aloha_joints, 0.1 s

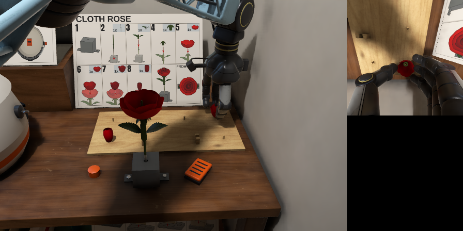R joints -7 74 -44 50 -132 -67 134, 968 -142 54, 5 2 -100, 95 29 6, 41, tips 0 -31 175, 30 27 177, 0 33 178, -30 25 177. Torso joints 514. Base. Camera 257 -170 482, 81 19 -55, 23 -97 1
[-0.127, 1.285, -0.771, 0.880, -2.301, -1.174, 2.343, 0.27, 0.000, -0.031, 0.175, 0.030, 0.027, 0.177, 0.000, 0.033, 0.178, -0.030, 0.025, 0.177, 0.514, 0.000, 0.000, 0.000]

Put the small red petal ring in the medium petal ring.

[-0.131, 1.263, -0.784, 0.882, -2.305, -1.198, 2.345, 0.17, 0.000, -0.024, 0.173, 0.030, 0.026, 0.177, 0.000, 0.022, 0.176, -0.030, 0.024, 0.177, 0.514, 0.000, 0.000, 0.000]
